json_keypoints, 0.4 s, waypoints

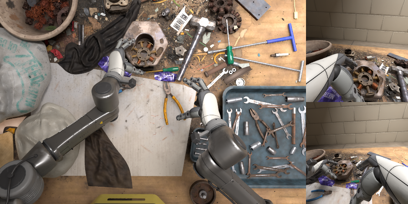R 634 -195 239, 16 57 -81, 96 -27 -1, 104, tips 9 -10 133, 25 113 135, 7 113 135, -11 43 71. L 799 -36 119, 26 -56 -79, -93 -36 -4, 104, tips 9 10 133, 26 -112 135, 7 -113 135, -11 -44 71. Camera 586 -95 1058, 5 0 -100, 0 -100 0
{"right": {"points": [615.5, -263.7, 335.8, 574.7, -178.5, 239.3, 693.7, -212.3, 238.5], "thumb": [8.7, -10.3, 132.9], "index": [25.3, 112.5, 134.8], "middle": [6.9, 113.0, 135.1], "ring": [-10.9, 43.3, 71.1]}, "left": {"points": [768.7, 31.9, 213.6, 741.8, -58.1, 116.6, 856.9, -13.0, 121.7], "thumb": [8.8, 9.7, 132.9], "index": [25.9, -112.1, 134.9], "middle": [7.0, -112.6, 135.3], "ring": [-10.9, -43.8, 71.0]}}

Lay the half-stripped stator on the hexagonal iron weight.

{"right": {"points": [615.5, -263.8, 335.9, 574.7, -178.7, 239.3, 693.7, -212.5, 238.5], "thumb": [8.6, -10.9, 132.8], "index": [25.3, 112.6, 135.1], "middle": [7.0, 112.9, 135.2], "ring": [-10.9, 43.2, 70.8]}, "left": {"points": [720.6, 75.7, 283.6, 693.5, -14.2, 186.6, 808.6, 30.8, 191.6], "thumb": [8.9, 9.1, 133.3], "index": [25.7, -112.0, 135.4], "middle": [6.9, -113.3, 135.2], "ring": [-10.9, -43.7, 70.6]}}
